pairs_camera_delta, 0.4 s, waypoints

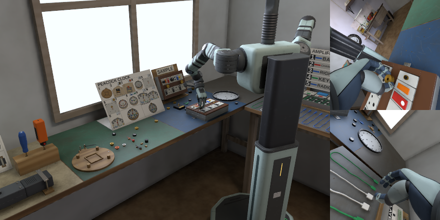R 775 -150 2017, 2 91 41, -51 -34 79, 25, tips 13 21 104, 20 58 106, 5 58 105, -8 34 56. L 229 -26 1881, 3 92 39, -28 -37 89, 17, tips 12 -24 104, 21 -53 105, 4 -54 106, -8 -36 47. Base. Camera 800, -2 -92 -40

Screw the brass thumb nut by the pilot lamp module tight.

R: position x=+0 y=+0 z=+0 rotation rx=+0.0 ry=+0.0 rz=-0.1 grip=+1 thumb thumb_x=+0 thumb_y=+0 thumb_z=+0 index index_x=+0 index_y=+0 index_z=+0 middle middle_x=+0 middle_y=+0 middle_z=+0 ring ring_x=+0 ring_y=+0 ring_z=+0 | L: position x=+0 y=+0 z=+0 rotation rx=+0.0 ry=-0.3 rz=-0.1 grip=+12 thumb thumb_x=-1 thumb_y=+7 thumb_z=+0 index index_x=+0 index_y=-7 index_z=+0 middle middle_x=+0 middle_y=-7 middle_z=+0 ring ring_x=+0 ring_y=+0 ring_z=+2 | base forward=+0 left=+0 turn_left=+0.0
